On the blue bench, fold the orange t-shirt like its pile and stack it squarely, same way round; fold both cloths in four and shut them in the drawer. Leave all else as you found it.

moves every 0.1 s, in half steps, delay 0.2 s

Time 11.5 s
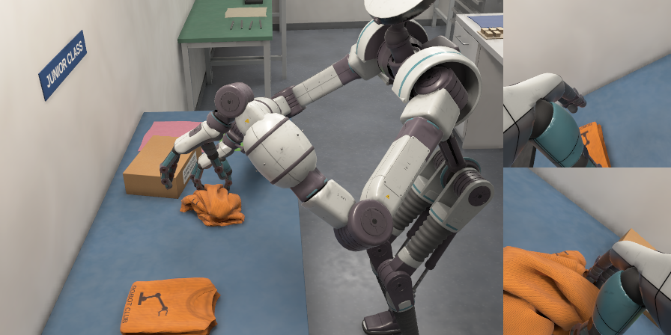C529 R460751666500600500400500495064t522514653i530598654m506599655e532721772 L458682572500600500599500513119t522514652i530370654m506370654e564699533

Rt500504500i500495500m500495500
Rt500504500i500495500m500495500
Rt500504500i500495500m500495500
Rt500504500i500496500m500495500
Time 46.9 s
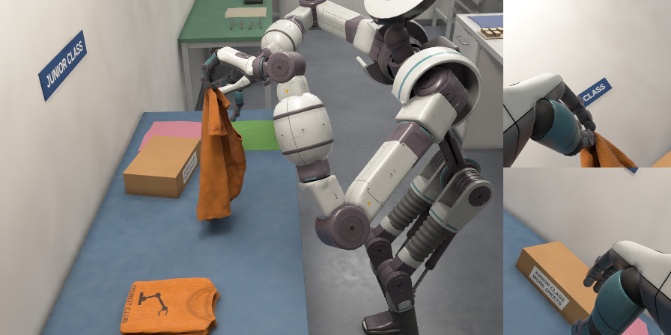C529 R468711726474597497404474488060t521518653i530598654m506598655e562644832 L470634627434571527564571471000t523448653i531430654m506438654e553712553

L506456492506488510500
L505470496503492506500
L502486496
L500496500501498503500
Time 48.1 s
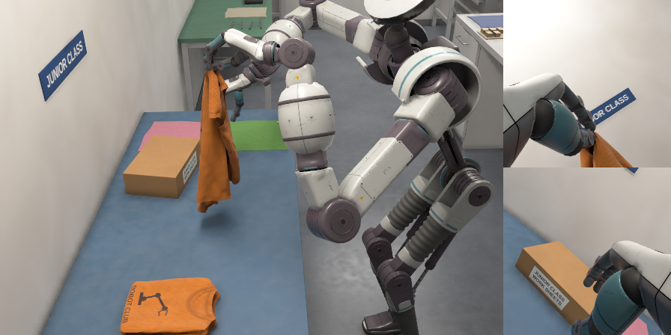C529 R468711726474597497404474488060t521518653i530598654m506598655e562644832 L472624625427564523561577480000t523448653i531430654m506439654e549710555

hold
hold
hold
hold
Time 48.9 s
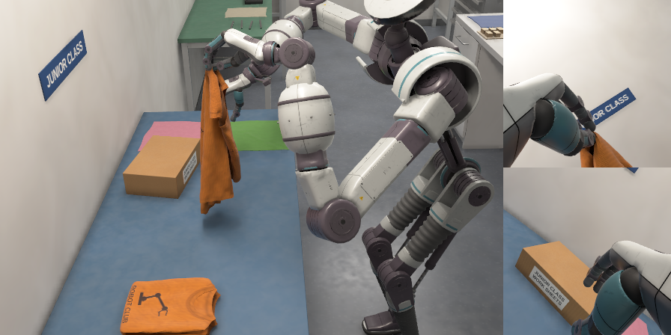C529 R468711726474597497404474488060t521518653i530598654m506598655e562644832 L472624625427564523561577480000t523448653i531430654m506439654e549710555

hold
hold
hold
hold
hold
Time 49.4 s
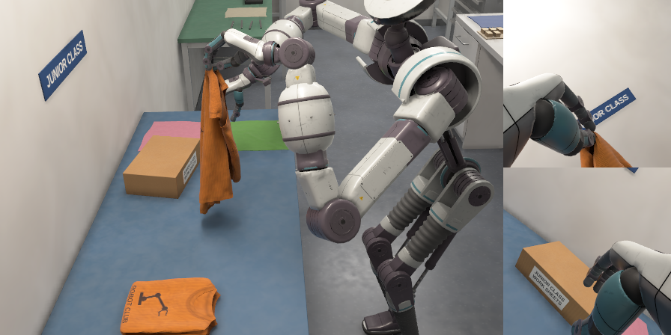C529 R468711726474597497404474488060t521518653i530598654m506598655e562644832 L472624625427564523561577480000t523448653i531430654m506439654e549710555

hold
hold
hold
hold
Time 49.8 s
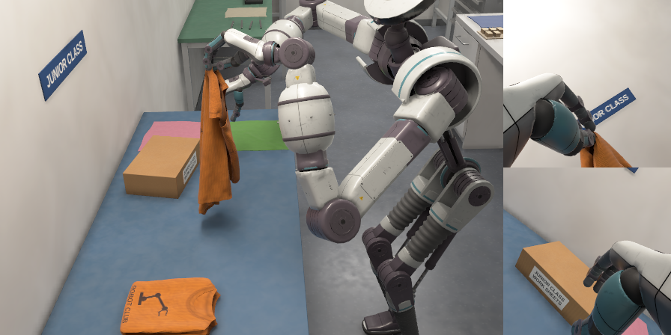C529 R468711726474597497404474488060t521518653i530598654m506598655e562644832 L472624625427564523561577480000t523448653i531430654m506439654e549710555

hold
hold
hold
hold
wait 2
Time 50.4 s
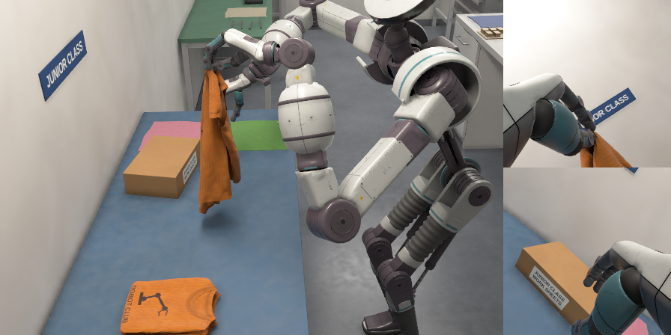C529 R468711726474597497404474488060t521518653i530598654m506598655e562644832 L472624625427564523561577480000t523448653i531430654m506439654e549710555

hold
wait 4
Le512478468
Le527458437
Le535446426
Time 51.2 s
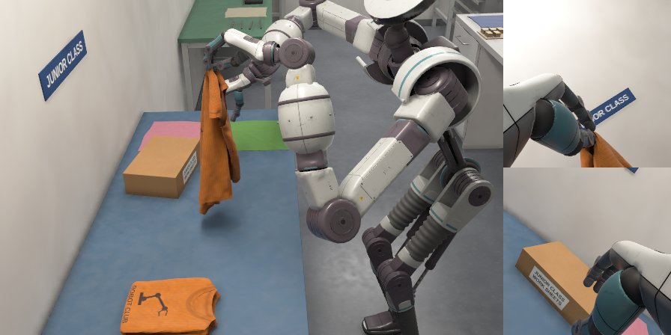C529 R468711726474597497404474488060t521518653i530598654m506598655e562644832 L471624626427564523561577480000t523448653i531430654m506439654e549708553

L502498496500500500500e536444428
L501500498e537442431
Le536442436
Le535442442
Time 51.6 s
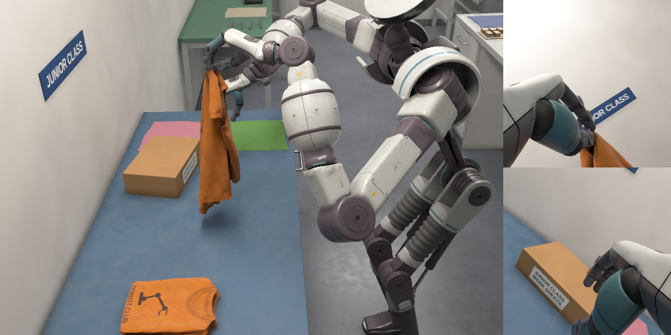C529 R468711726474597497404474488060t521518653i530598654m506598655e562644832 L472624625426564522561577480000t523448653i531430654m506439654e555700541

Le535438446
Le535438451
Le535438455
Le533440459
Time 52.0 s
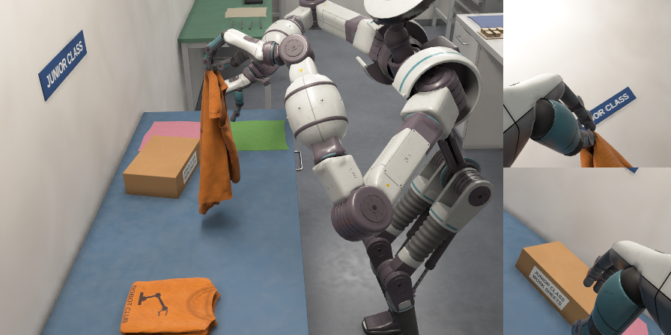C529 R468711726474597497404474488060t521518653i530598654m506598655e562644832 L472624625426564522561577480000t523448653i531430654m506439654e563684526

Le533440463
Le531440467
Le532438469
Le529444475
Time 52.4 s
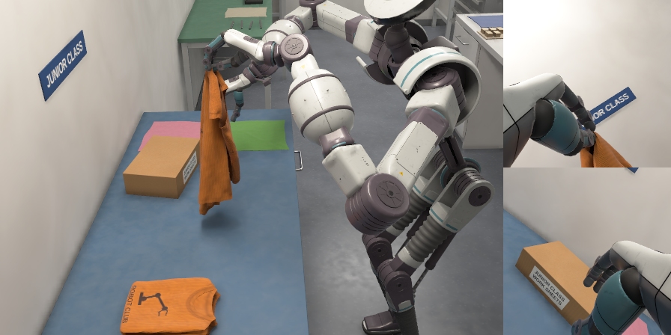C529 R468711726474596497404474488060t521518653i530598654m506598655e562644832 L471623625426564522561577480000t523448653i531430654m506439654e570671519

Le527446478
Le523450483
Le525446482
Le525450484
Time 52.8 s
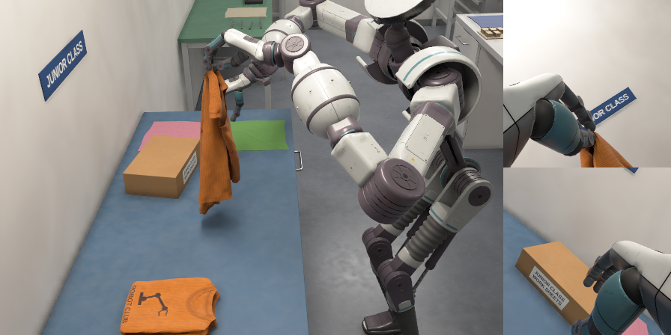C529 R468711726474597497404474488060t521518653i530598654m506598655e562644831 L472624625426564523561577480000t523448653i531430654m506439654e575660514

L501498498e522452489
L501500498501500498500e522454489
Le517458493
hold
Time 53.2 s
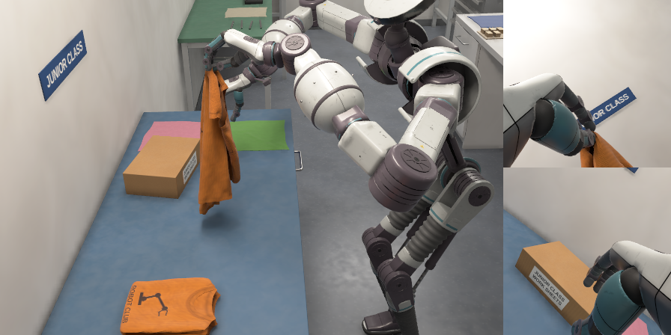C529 R468711726474597497404474488060t521518653i530598654m506598655e562644832 L472624625426564523561577480000t523448653i531430654m506439654e578652512

L500502500
hold
hold
hold
hold
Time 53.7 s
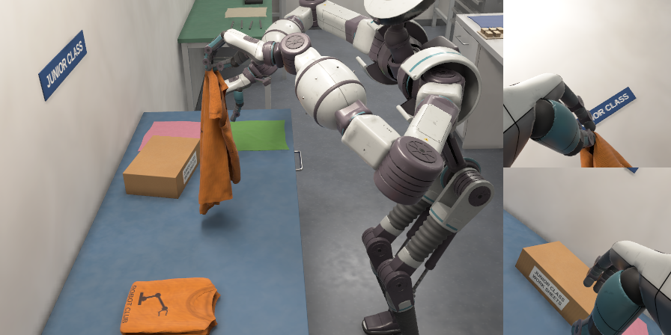C529 R468711726474597497404474488060t521518653i530598654m506598655e562644832 L472624625427564523561577480000t523448653i531430654m506439654e581647511

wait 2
L494500503500496500500
L485498508499492502500
L476498512499486502500
L467500514501482503500
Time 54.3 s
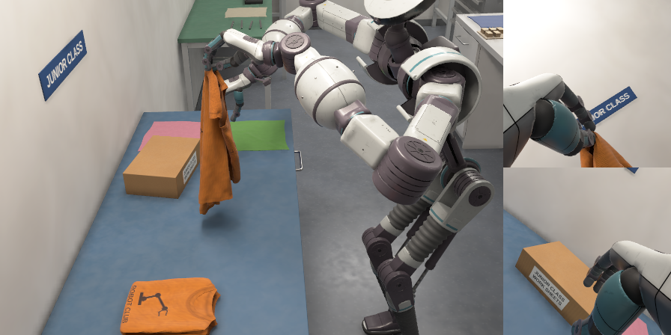C529 R468711726474597497404474488060t521518653i530598654m506598655e562644832 L471624625426564522561577481000t523448653i531430654m506439654e580647511

L464500517501480503500e441492534
L464498517499478502500e437490537
L466496518498478504500
L466498518498480504500
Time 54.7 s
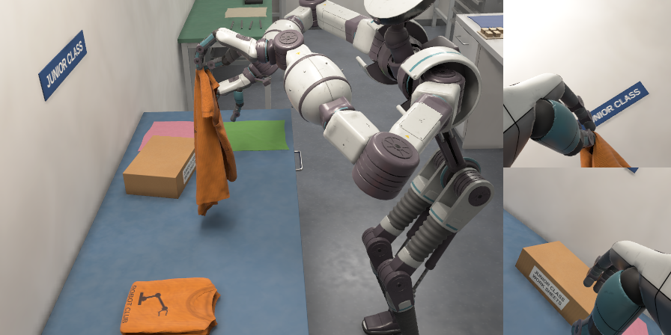C529 R468711726474597497404474488060t521518653i530598654m506598655e562643831 L463623628423563511562578491000t523448653i531430654m506439654e567646519

L467496516498480504500
L467498516499478502500
L464498517499478502500
L464498517498478504500e445488548
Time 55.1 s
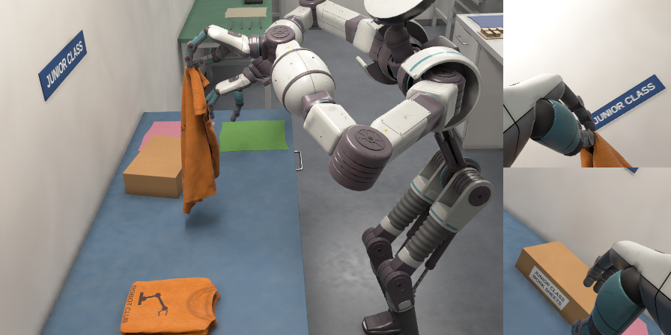C529 R468711726474597497404474488060t521518653i530598654m506598655e562644831 L457623631421562501562579498000t523448653i531430654m506439654e557646525

L464498517498478504500e448488547
Re500494500 L466498518498480504500e451488549
L466496518500480504500
L465496515500478504500
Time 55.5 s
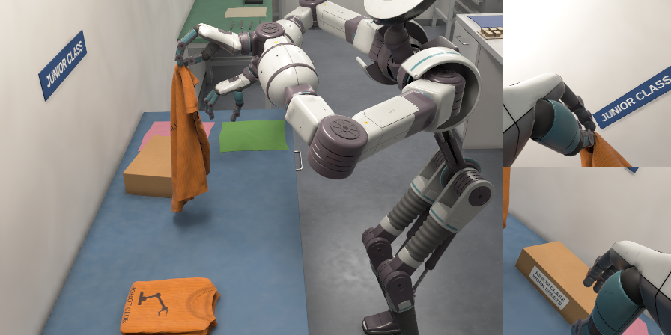C529 R468711726474597497404474488060t521518653i530598654m506598655e562644831 L449623634421560488560580507000t523448653i531430654m506439654e546644535

L465502515499478502500
L464498517499480502500
L464496517498480504500e461486552
L464498517498480504500e463486553
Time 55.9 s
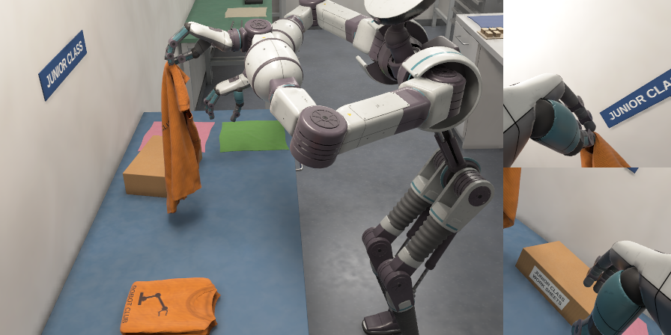C529 R468711726474597497404474488060t521518653i530598654m506598655e562643831 L440622637423559476556581517000t523448653i531430654m506439654e534642549

L469498515499480502500e466490552
L473496513499484502500e473488547
L479498509499488502500
L486498506499492502500
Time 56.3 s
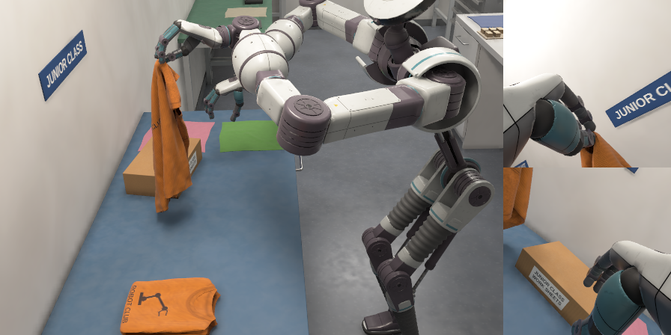C529 R468711726474597497404474488060t521518653i530598654m506598655e562643831 L434621640426558465552582524000t523448653i531430654m506439654e527640560

hold
L499498502499498502500
hold
L500500500
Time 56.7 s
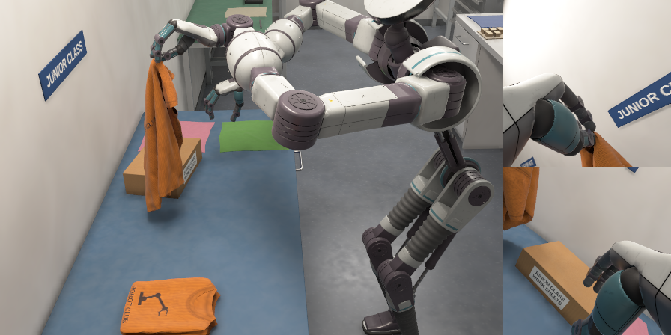C529 R468711726474597497404474488060t521518653i530598654m506598655e562643831 L432621641427557462551582526000t523448653i531430654m506439654e526639563

hold
hold
hold
hold
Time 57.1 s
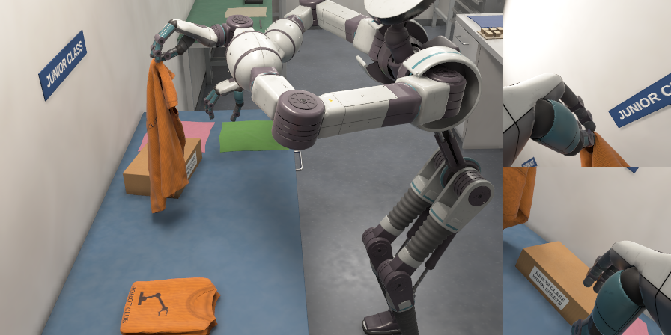C529 R468711726474597497404474488060t521518653i530598654m506598655e562643831 L432621641427557462550582526000t523448653i531430654m506439654e526639563

hold
hold
hold
hold
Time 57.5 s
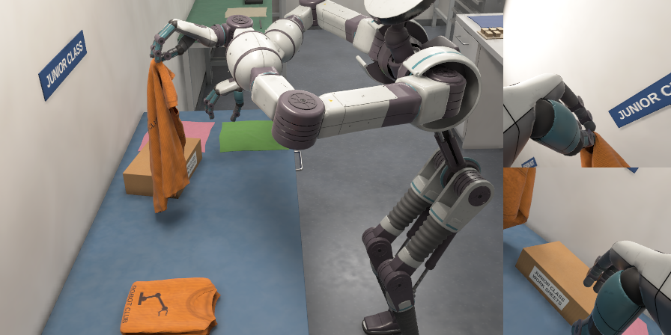C529 R468711726474597497404474488060t521518653i530598654m506598655e562643831 L432621641427557462550582526000t523448653i531430654m506439654e526639563

hold
hold
hold
hold
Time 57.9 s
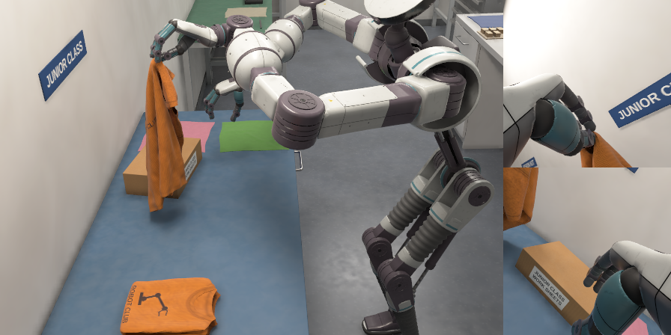C529 R468711726474597497404474488060t521518653i530598654m506598655e562643831 L432621641427557462550582526000t523448653i531430654m506439654e526639563

hold
hold
hold
hold
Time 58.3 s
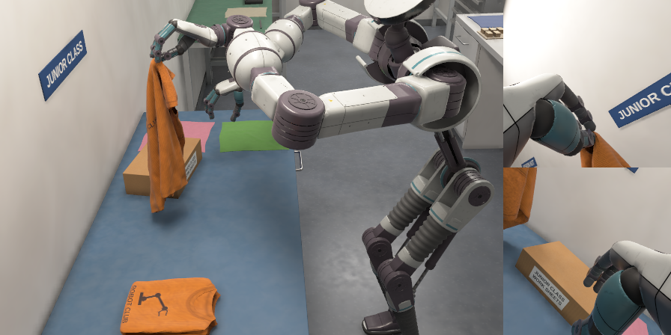C529 R468711726474597497404474488060t521518653i530598654m506598655e562643831 L432621641427557462550582526000t523448653i531430654m506439654e526639563

hold
hold
hold
hold
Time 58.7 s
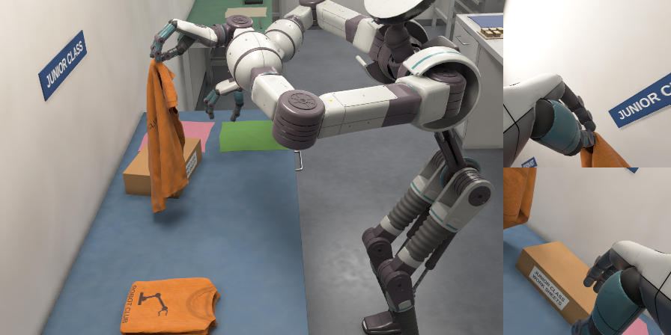C529 R468711726474597497404474488060t521518653i530598654m506598655e562643831 L432621641427557462550582526000t523448653i531430654m506439654e526639563

hold
hold
hold
hold
hold
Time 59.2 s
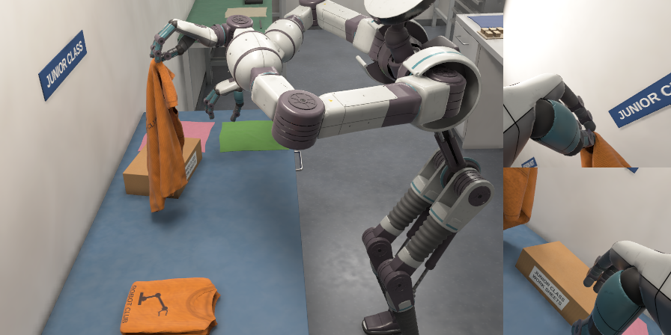C529 R468711726474597497404474488060t521518653i530598654m506598655e562643831 L432621641427557462550582526000t523448653i531430654m506439654e526639563

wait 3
R500500500498500499500
R502500496496502498500
R502502492493502496500
R505504487489502494500
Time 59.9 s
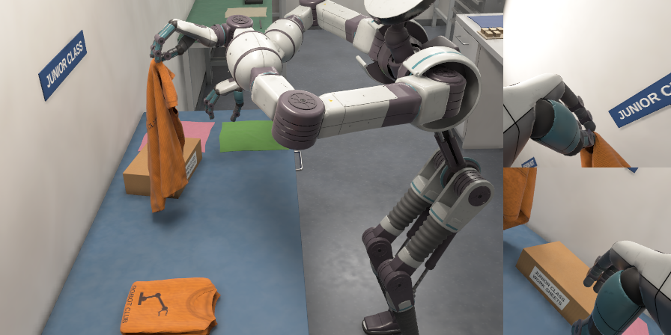C529 R468711726474597496404474488060t521518653i530598654m506598655e562643831 L432621641427557462550582526000t523448653i531430654m506439654e526639563

R507506483485504494500
R507506479481506492500
R510508473476508490500
R511508470473510486500
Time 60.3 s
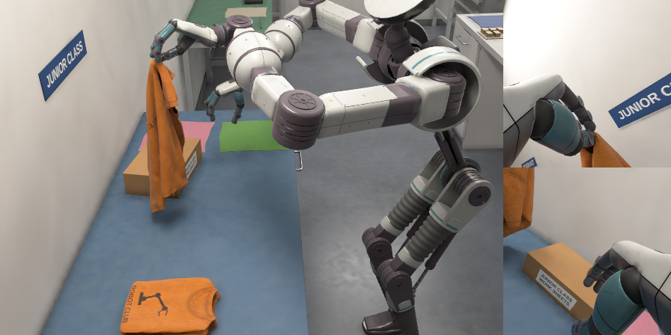C529 R470712722478597489403477493060t521518653i530598654m506598655e562643831 L432621641427557462550582526000t523448653i531430654m506439654e526639563

R513506466470512484500
R514504460466514482500
R516504457461514479500
R515504454458516478500
